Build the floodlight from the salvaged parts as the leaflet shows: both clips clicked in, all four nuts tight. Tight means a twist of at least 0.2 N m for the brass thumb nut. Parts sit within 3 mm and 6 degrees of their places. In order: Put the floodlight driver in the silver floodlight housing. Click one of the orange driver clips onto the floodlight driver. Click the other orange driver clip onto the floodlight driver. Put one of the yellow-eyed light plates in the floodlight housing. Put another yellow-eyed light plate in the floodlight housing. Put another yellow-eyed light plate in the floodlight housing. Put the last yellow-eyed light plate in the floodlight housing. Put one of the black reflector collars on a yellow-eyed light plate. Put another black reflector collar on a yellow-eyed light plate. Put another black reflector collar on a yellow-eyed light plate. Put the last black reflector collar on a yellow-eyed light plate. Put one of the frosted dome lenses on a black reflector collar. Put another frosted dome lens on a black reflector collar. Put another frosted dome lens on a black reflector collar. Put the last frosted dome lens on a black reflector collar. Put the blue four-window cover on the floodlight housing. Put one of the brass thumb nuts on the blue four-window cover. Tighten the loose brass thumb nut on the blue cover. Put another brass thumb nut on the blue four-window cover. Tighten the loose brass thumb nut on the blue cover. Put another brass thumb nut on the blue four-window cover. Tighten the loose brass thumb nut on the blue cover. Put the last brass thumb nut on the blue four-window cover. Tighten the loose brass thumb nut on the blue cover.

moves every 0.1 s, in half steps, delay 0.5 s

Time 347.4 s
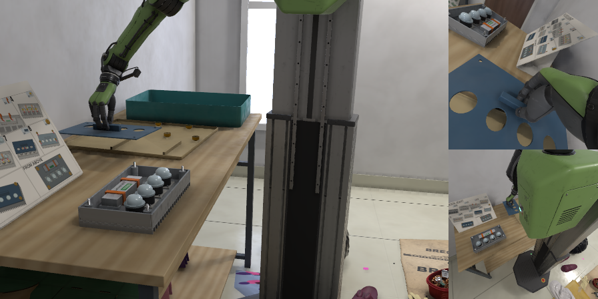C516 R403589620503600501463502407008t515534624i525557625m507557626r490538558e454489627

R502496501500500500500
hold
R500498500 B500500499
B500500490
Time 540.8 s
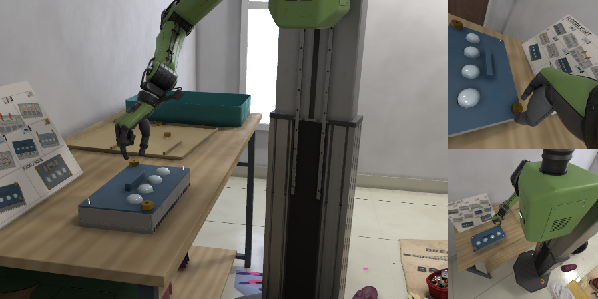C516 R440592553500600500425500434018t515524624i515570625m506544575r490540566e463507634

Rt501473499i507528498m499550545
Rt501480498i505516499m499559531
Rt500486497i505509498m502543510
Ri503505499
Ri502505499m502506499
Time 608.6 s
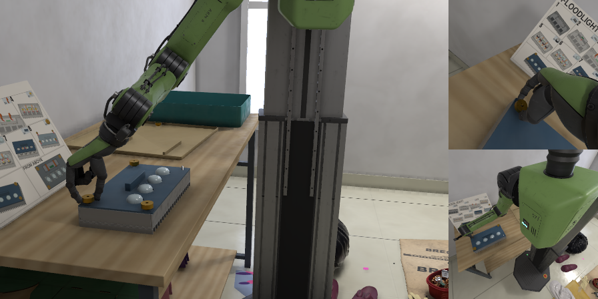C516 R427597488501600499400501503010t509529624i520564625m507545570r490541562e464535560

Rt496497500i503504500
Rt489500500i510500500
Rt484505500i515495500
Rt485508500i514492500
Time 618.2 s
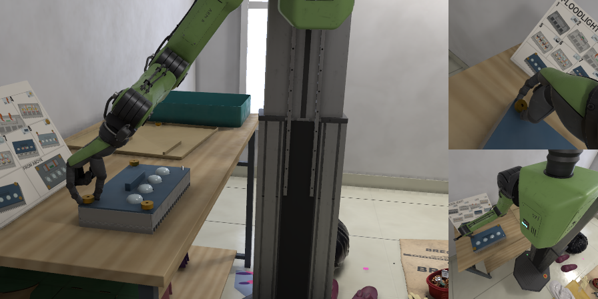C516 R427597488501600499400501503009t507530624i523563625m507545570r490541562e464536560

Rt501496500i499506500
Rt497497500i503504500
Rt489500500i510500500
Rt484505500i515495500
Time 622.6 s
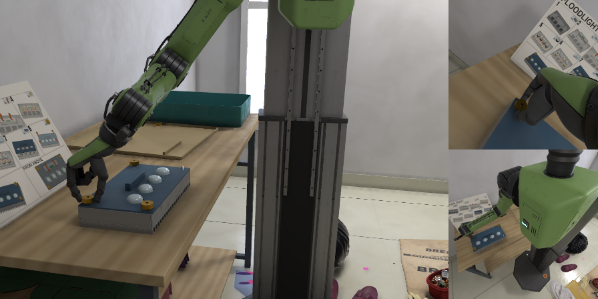C516 R427597488501600499400501503013t516527624i515566625m507545570r490541562e464536560

Rt495509500i506492500
Rt503510499i498491498
Rt508511499i494489498
Rt509506500i495493498
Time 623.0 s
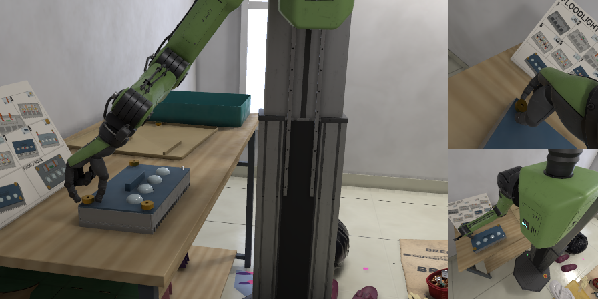C516 R427597487501600499400501503017t508525624i523568625m507545570r490541562e464536560

Ri496494498
Rt509505499i495495497
Rt509505498i494495497
Rt510505498i494495498
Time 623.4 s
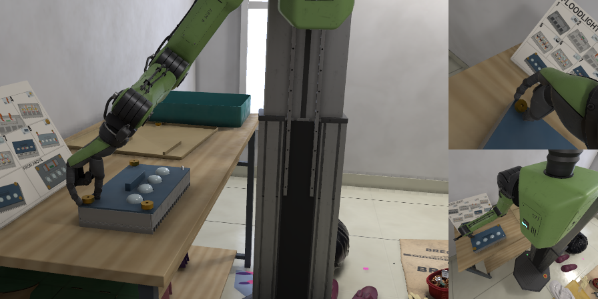C516 R427597487501600499400501503002t500535624i530559625m507545570r490541562e464536560

Rt511506498i494494498
Rt511507498i494494498
Rt510508497i494493497
Rt509509497
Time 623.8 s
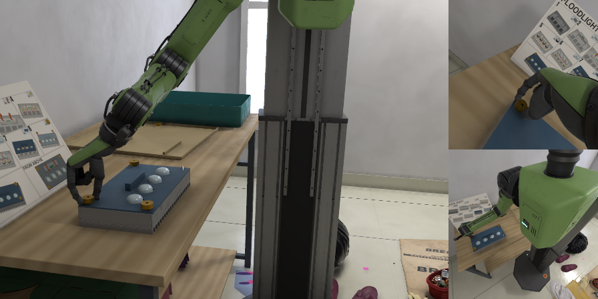C516 R427597488501600499400501503004t503534624i527560625m507545570r490541562e464536560

Rt503500500i497502500
Rt502497500i499504500
Rt501496500i500506500
Rt498497500i503504500
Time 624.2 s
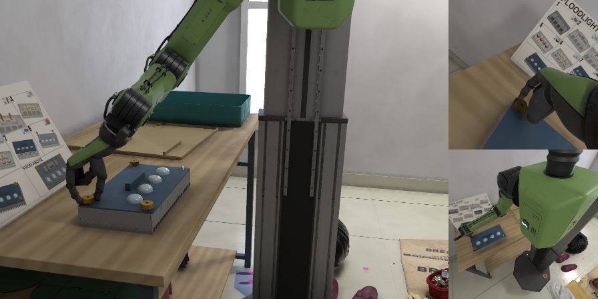C516 R427597488501600499400501503010t510529624i520564625m507545570r490541562e464536560

Rt491500500i508500500
Rt487505500i513495500
Rt487508500i513493500
Rt493508500i507493500
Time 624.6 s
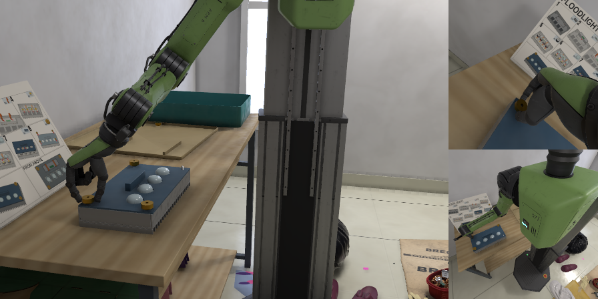C516 R427597488501600499400501503015t514526624i516567625m507545570r490541562e464536560

Rt500509499i499492499
Rt507510499i495490498
Rt508510499i494490498
Rt509505500i496493499
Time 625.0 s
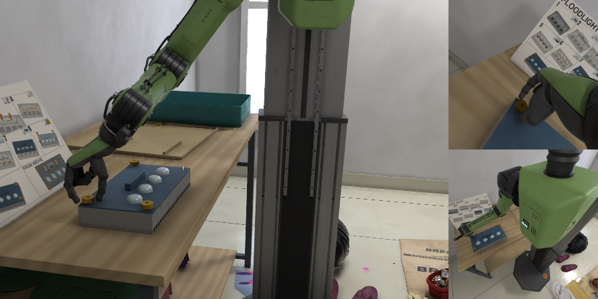C516 R427597487501600499400501503014t503527624i527567625m507545570r490541562e464536560

Ri496494498
hold
Ri496494497
Rt508506499
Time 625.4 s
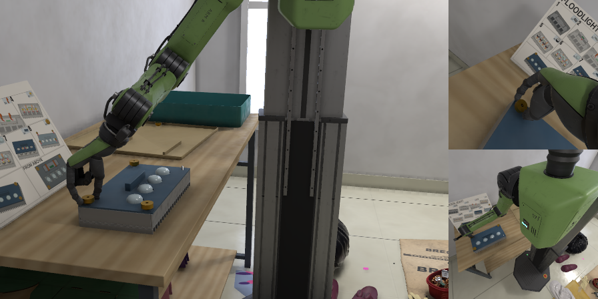C516 R427597488501600499400501503002t500535624i530559625m507545570r490541562e464536560

Ri496494498
Rt508506499
hold
hold
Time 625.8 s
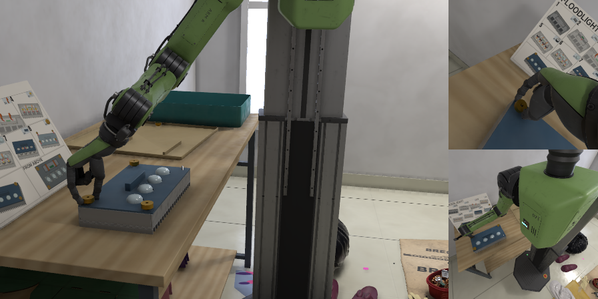C516 R427597488501600499400501503003t502534624i528560625m507545570r490541562e464536560

Rt503506499i498494498
Rt500500499i501500499
Rt497497500i503504500
Rt499496500i502505500
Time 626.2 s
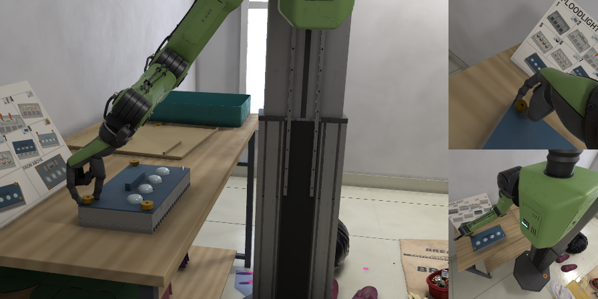C516 R427597488501600499400501503005t503533624i526561625m507545570r490541562e464536560

Rt504494500i497506500
Rt509494500i491505500
Rt512495500i488504500
Rt499501500i501500500
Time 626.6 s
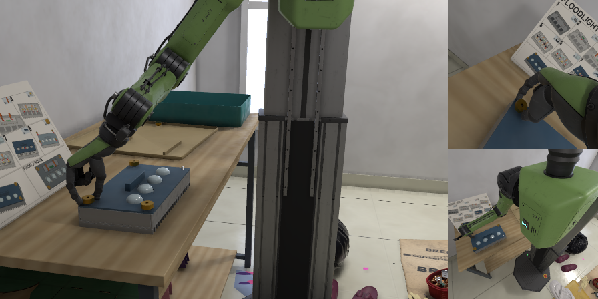C516 R427597488501600499400501503008t502531624i528563625m507545570r490541562e464536560

Rt501500500i499500500m500499502r500500501
Rt504499500i497500500m499499504r500499504
Ri493501500m499499504
Rt504505500i496498500
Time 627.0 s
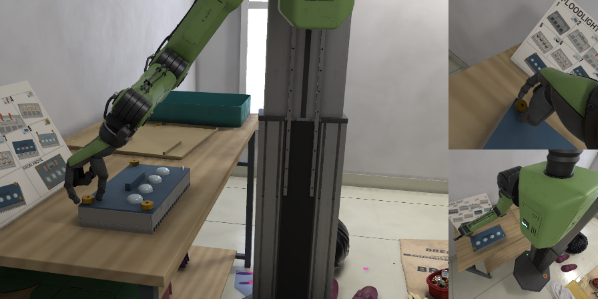C516 R427597487501600499400501503018t510525624i520570625m507545570r490541562e464536560

Rt501504500i498496500
Rt500504500i499495500
Rt500498500i500495500
Ri500495500
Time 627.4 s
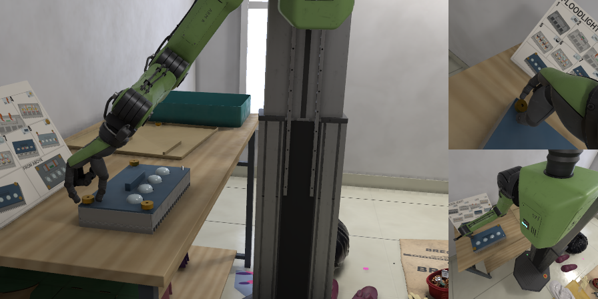C516 R427597487501600499400501503018t514524624i517570625m506544573r490540565e464536560

Rt500503499i500497499
Rt501508499i501493498m500500498r500500498
Rt501506499i501496498m500500497r500500497
Ri501496499m500500497
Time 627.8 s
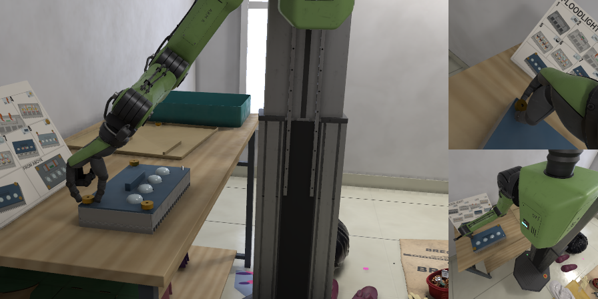C516 R427597487501600499400501503014t515526624i515566626m506544574r490540566e464536560

Rt500504499m500500497r500500497
R500500500500500500500i500495499m500500497r500500497
Rm500500497
Rt500505499m500500497r500501498
Ri501495499
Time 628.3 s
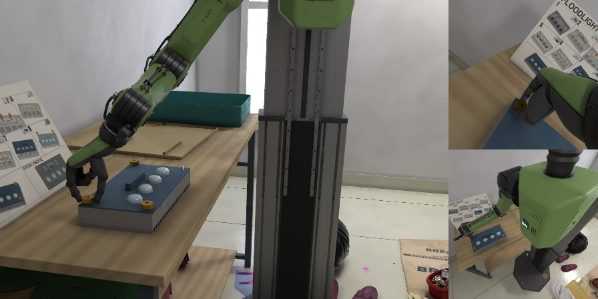C516 R427597488501600499400501503012t515527624i516565625m506544571r490540563e464536560

Rr500501499
Ri501494499m500500499r500501499
hold
Rt500506499
Rm500500499r500500499
hold
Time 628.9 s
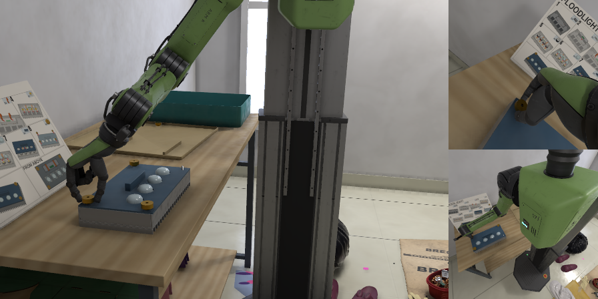C516 R427597488501600499400501504012t515527624i515565625m506544566r490542559e464536560

hold
Ri501493498
Rm500501499r500500499
Rt501507499
hold
Rm500500499r500501499
Rt500505499i501495499m500500501r500500501
Rt500496500i500504500m500500502r500499502
Rt498495500i501504500m500500503r500499503
Rt493497500i506503500m500500503r500499503
Rt487502500i512498500m500500503
Rt485507500i515494500r500500502
Rt489508500i510492500m500500502
Rt497509499i503492499
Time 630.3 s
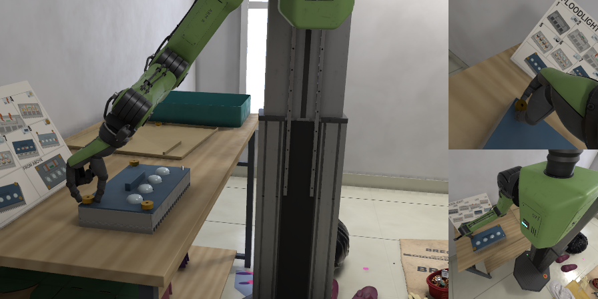C516 R427597488501600499400501504016t515525624i516568625m506545566r490541559e464536560

Rt505510499i496490498r500500501
Rt509510499i494489497m500500501
Rt509505500i495493498r500500501
Ri495494498
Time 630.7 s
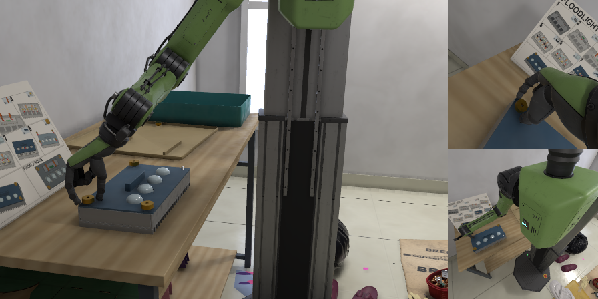C516 R427597488501600499400501503010t499529625i531563626m506545569r490541562e464536560

Rt508504500i494495498m500500501r500500501
Rt510504499i494495498
Rt511504498i493495497
Rt512505498i493494497
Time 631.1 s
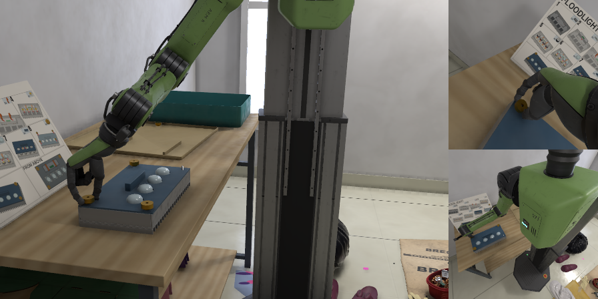C516 R427597488501600499400501503001t501535624i530558625m506545571r490541563e464536560

Rt511507498i493493497
Rt510509498i494492498
Rt509510498
Rt505499500i498501500
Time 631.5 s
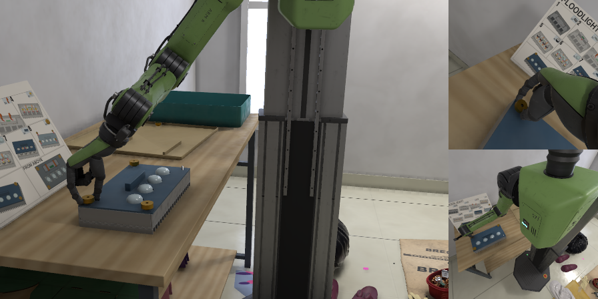C516 R427597488501600499400501503007t505531624i524562626m506545572r490541563e464536560

Rt503496500i500504500
Rt502495500i500505500
Rt496496500i503503500
Rt489500500i510500500
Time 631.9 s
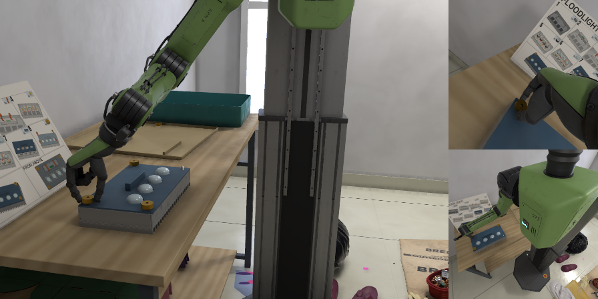C516 R427597488501600499400501503012t514528625i515565626m506545572r490541563e464536560

Rt484505500i515495500
Rt485508499i514492499
Rt492509499i506491499
Rt501510499i499491498
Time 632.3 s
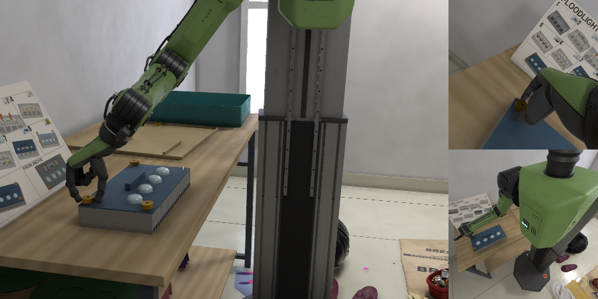C516 R427597488501600499400501503018t516523625i516569626m506545572r490541563e464536560

R500500500t507510500i494490498
Rt509507500i494492498
Rt508505500
Rt509504500i495494498
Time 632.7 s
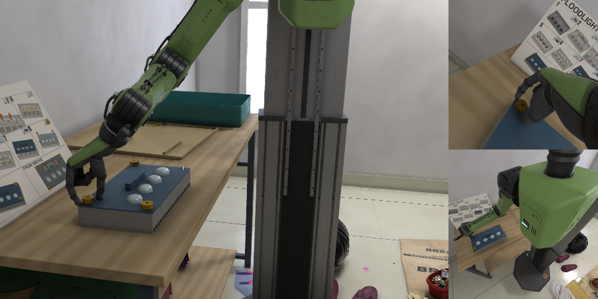C516 R427597488501600499400501503008t498530624i532562625m506545572r490541563e464536560

Rt509504499i494495498
Rt511504499i493495498
Rt512504498i493495497
Rt512506498i493494497
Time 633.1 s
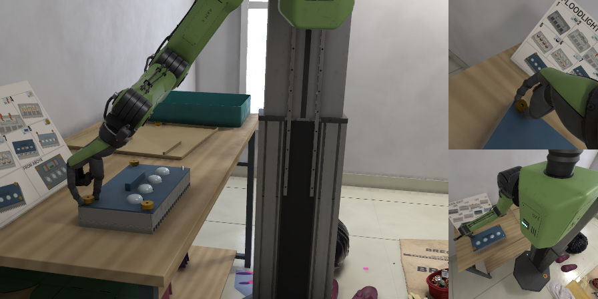C516 R427597487501600499400501503002t501534624i529558625m506545572r490541563e464536560

Rt512507498i494493497
Rt512508498
Rt509498500i497501500
Rt507496500i497503500
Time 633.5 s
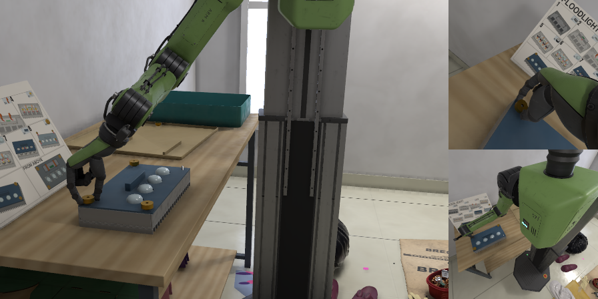C516 R427597487501600499400501503008t505531624i523562626m506545572r490541563e464536560

Rt506494500i498505500
Rt500496500i500504500
Rt492499500i507501500
Rt486504500i514497500
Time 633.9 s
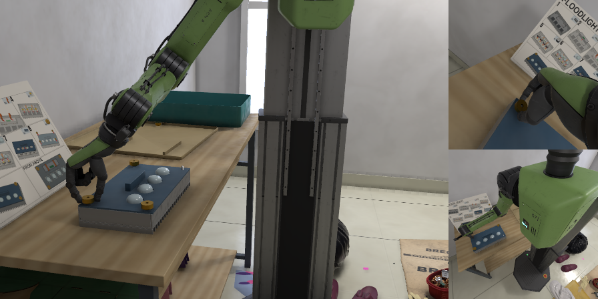C516 R427597488501600500400501503011t511528624i517564625m506545572r490541563e464536560

Rt484508500i516493500
Rt489508500i510492500
Rt498509500i502491499
Rt506510500i495490498
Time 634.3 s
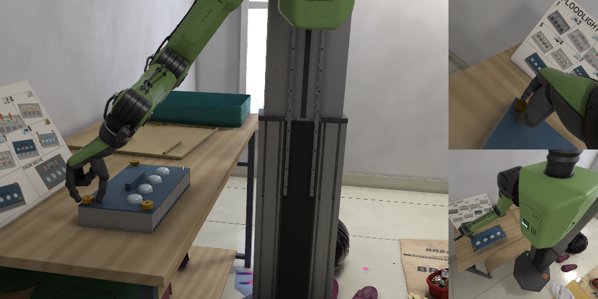C516 R427597487501600499400501503019t513523624i517569625m506545572r490541563e464536560

Rt509511499i493490497
Rt509505500i495493498
Ri495494498
Rt509504500i495495498
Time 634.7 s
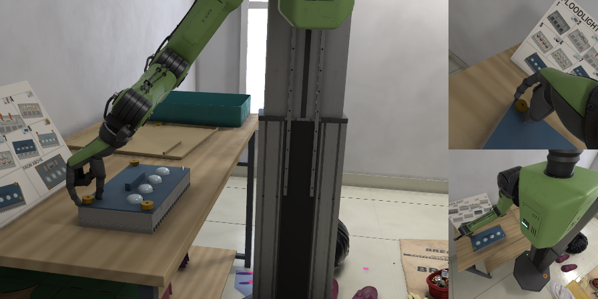C516 R427597487501600499400501503006t498531624i532560625m506545572r490541563e464536560

Rt510504499i493495498
Rt512504498i493495497
Rt514504498i493495497
Rt515505498i493494497
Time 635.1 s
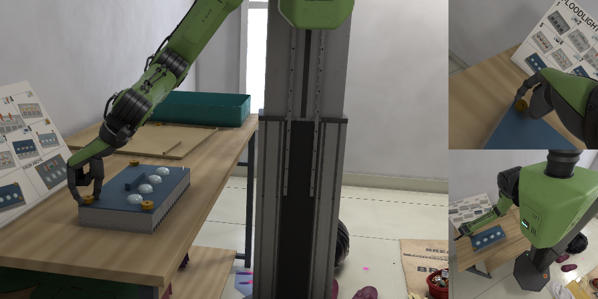C516 R427597487501600499400501503002t502534624i529558625m506545572r490541563e464536560

Rt515507499i494492498
Ri497492498
Rt508506499i499493498
Rt507499500i499500499
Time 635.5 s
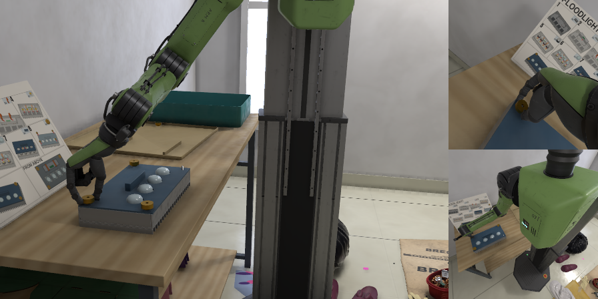C516 R427597487501600499400501503007t503531623i522562625m506545572r490541563e464536560

Rt507493501i499506500
Rt507493501
hold
Rt500498500
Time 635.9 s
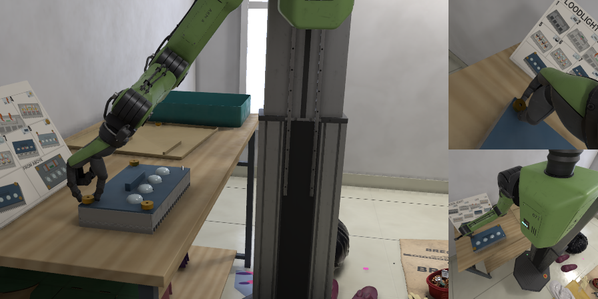C516 R427597489501600500400501503009t510530624i515563625m506545572r490541563e464536560

Ri501501500
Ri500499500
Ri500501500m500500501
Rm500499503r500499502
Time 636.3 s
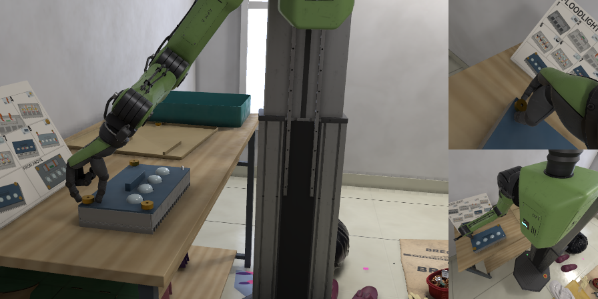C516 R427597487501600499400501503018t516524624i515569625m506545572r490541563e464536560

Rr500499503
R500498500t499501500m500499501
R500490500502500501500r500500501
R500480500503502502500
R500476500503504502500
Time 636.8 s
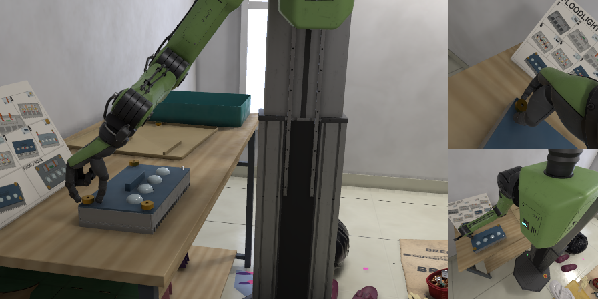C516 R427597487501600499400501503019t516523624i515569625m506545572r490541564e464536560

R502480501501504503500
R502488501499504502500
hold
hold
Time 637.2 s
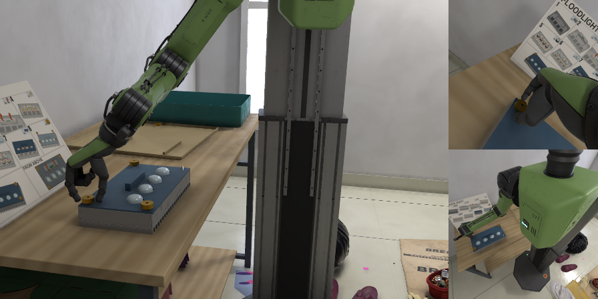C516 R427596488500600500400500504018t515524624i515570625m506543574r490540566e464535560

hold
hold
hold
hold
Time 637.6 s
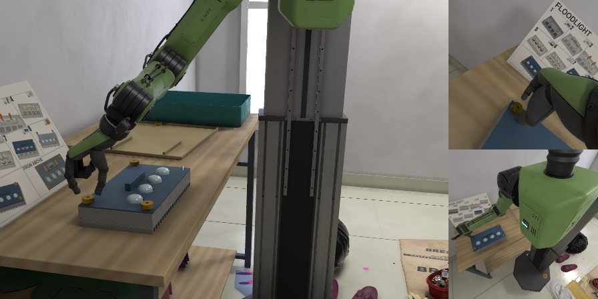C516 R427592488499600501400499507018t515524624i515570625m506543574r490540566e463535560

R501502498
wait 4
Rt500494501i501505501m499501503
Rt500486502i502517502m499505524
Rt500474501i506527501m498528546
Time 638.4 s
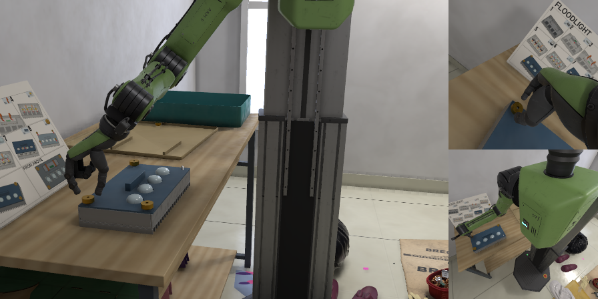C516 R427593488499600501400499507018t515524624i515570625m506543574r490540566e463535559

Rt501472498i505527498m498551544
Rt501480497i506516498m500555525
Rt500488497i504509497m503530506
Rm502515500
Ri501503499m501507499
hold
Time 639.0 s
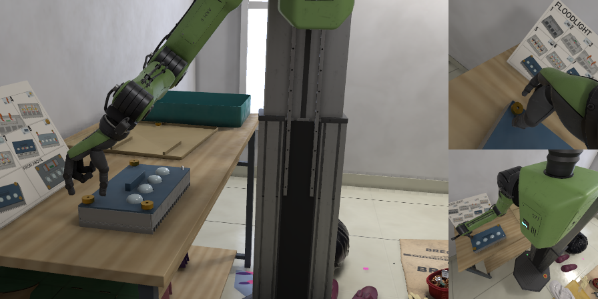C516 R427593488499600501400499507056t515504626i519593627m503557612r490540566e463535559

Rt500505501i500496500m500493500
Rt500512501i500488500m500487500
Rt500514501m500488500
Rt500513500m501488500
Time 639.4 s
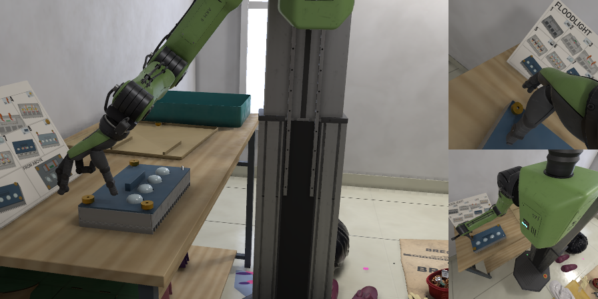C516 R427593488499600501400499507096t515488623i524602625m506602626r490540566e463535559

Rt500512500i500492499m501488500
Rt500513500i500487500m500488500
Rt500513500i500487500m500488500
Rt500511500i500488500m500488500
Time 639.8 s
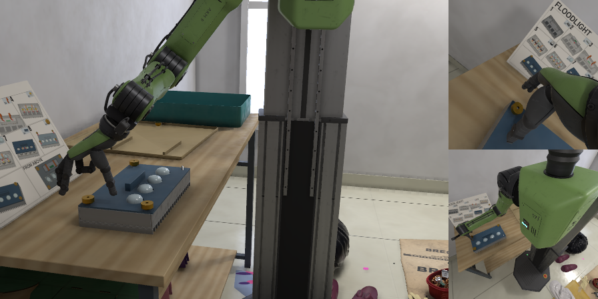C516 R427593488499600501400499507083t515496624i523594627m506595625r490540566e463535559

Rt500509500i500495500m500495500
Rt500502500i500495500m500496500
Rt500502500i500496500
Ri500498500m500497500r500500499
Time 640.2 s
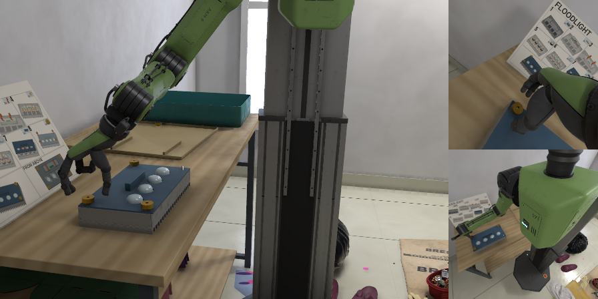C516 R427593488499600501400499507054t515512624i524582625m506581625r490540566e463535559

Rt500499500m500499500r500500499
Rt500502500i500499500m500499500
R500502500500496500500t500501500i500499500m500501500r500500501
R500506500502484501500t500504500m500499500r500500501
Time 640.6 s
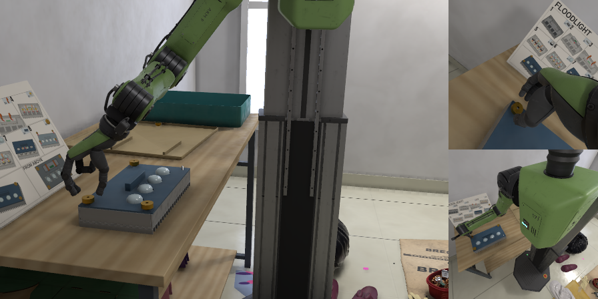C516 R427593488499600501400499507037t515521624i524573625m506572625r490540566e463535559

R500512500501472503500t500501500m500501500
R502514501499468502500
R502514501499468502500
R500514500500468504500
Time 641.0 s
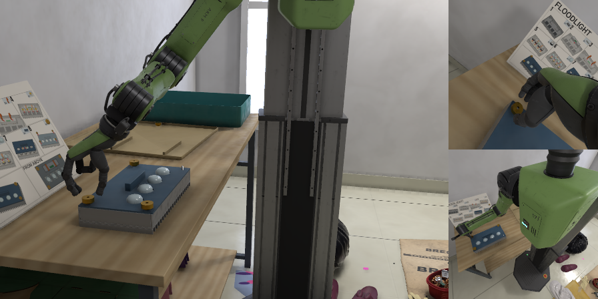C516 R427593487499600501400499506033t515522624i524571625m506570625r490540566e463535559

R500512500501472503500
R503508499499484502500
hold
hold
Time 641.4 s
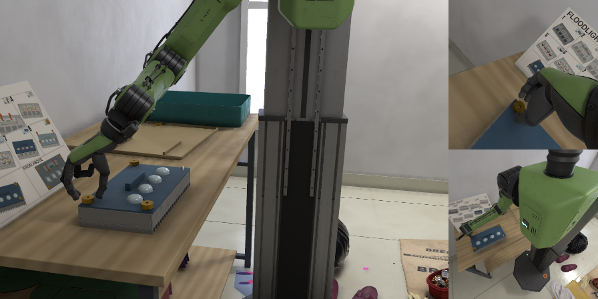C516 R427596488497600501401498484033t515523624i524571625m506571625r490540566e462534565

R497502501t501498500
Rt501503500i500496500m500495500
hold
Ri500496500m500495500
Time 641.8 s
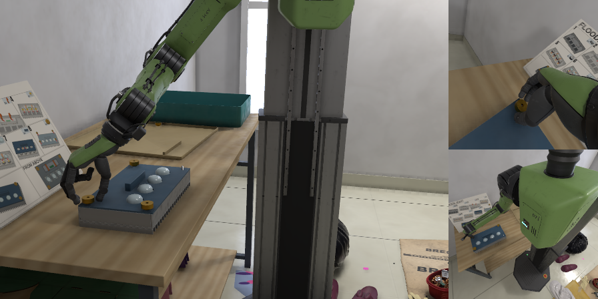C516 R428597487496600500405496470031t514525624i524571625m506571625r490540566e462533567

Rt501504500i500496500m500495500
Ri500496500m500499500
Rt501504500i500495500
Rt501505500i500501500
hold
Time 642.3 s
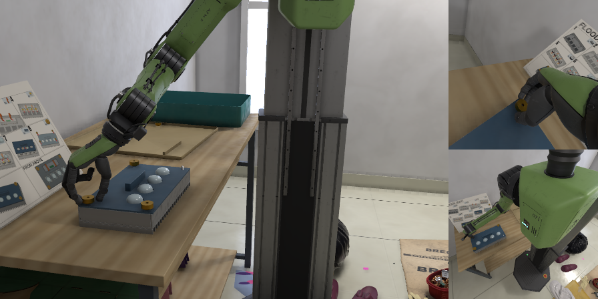C516 R428597487496600500405496470026t514526624i524567625m506567625r490540566e462533567

Rt501505500
Rt501506500
hold
Rt501503499i500498499m500498499
Rt502516495i499492498m499491497r500500498
Rt504528489i498486496m499485494r500500497
Rt504534485i498483494m499482492
